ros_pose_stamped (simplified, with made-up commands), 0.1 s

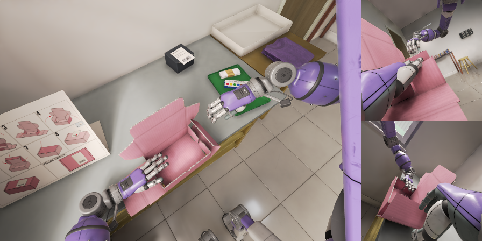R 423 -159 942, 14 32 -94, 23 91 35, 47, tips 15 17 124, 21 78 125, 4 79 125, -12 80 121. L 410 146 795, -10 -62 -78, -14 78 -61, 29, tips 57 -104 73, 27 -143 96, 5 -153 102, -18 -146 95. Base. Camera 243 101 1453, 44 -24 -87, -56 -83 -6
right_pose: {position: {x: 0.4229, y: -0.1594, z: 0.9421}, orientation: {x: 0.125, y: 0.976, z: 0.171, w: 0.052}}
right_gripper: {position: 0.0466}
right_thumb: {thumb_x: 0.0148, thumb_y: 0.0167, thumb_z: 0.1242}
right_index: {index_x: 0.0210, index_y: 0.0778, index_z: 0.1253}
right_middle: {middle_x: 0.0044, middle_y: 0.0788, middle_z: 0.1252}
right_ring: {ring_x: -0.0123, ring_y: 0.0798, ring_z: 0.1214}
left_pose: {position: {x: 0.4099, y: 0.1461, z: 0.7951}, orientation: {x: 0.048, y: -0.942, z: 0.325, w: 0.071}}
left_gripper: {position: 0.0292}
left_thumb: {thumb_x: 0.0568, thumb_y: -0.1041, thumb_z: 0.0726}
left_index: {index_x: 0.0271, index_y: -0.1434, index_z: 0.0963}
left_middle: {middle_x: 0.0046, middle_y: -0.1534, middle_z: 0.1019}
left_ring: {ring_x: -0.0177, ring_y: -0.1457, ring_z: 0.0950}
base: {forward: 0.0000, left: 0.0000, turn_left: 0.000}

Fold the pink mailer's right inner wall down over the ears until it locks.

right_pose: {position: {x: 0.4256, y: -0.1576, z: 0.9333}, orientation: {x: 0.121, y: 0.973, z: 0.188, w: 0.053}}
right_gripper: {position: 0.0467}
right_thumb: {thumb_x: 0.0148, thumb_y: 0.0156, thumb_z: 0.1241}
right_middle: {middle_x: 0.0044, middle_y: 0.0784, middle_z: 0.1252}
right_ring: {ring_x: -0.0122, ring_y: 0.0778, ring_z: 0.1214}
left_pose: {position: {x: 0.4064, y: 0.1455, z: 0.7825}, orientation: {x: 0.048, y: -0.945, z: 0.317, w: 0.068}}
left_gripper: {position: 0.0376}
left_thumb: {thumb_x: 0.0618, thumb_y: -0.0961, thumb_z: 0.0806}
left_index: {index_x: 0.0271, index_y: -0.1437, index_z: 0.0960}
left_middle: {middle_x: 0.0045, middle_y: -0.1534, middle_z: 0.1019}
left_ring: {ring_x: -0.0180, ring_y: -0.1431, ring_z: 0.0984}
base: {forward: 0.0001, left: 0.0001, turn_left: 0.000}
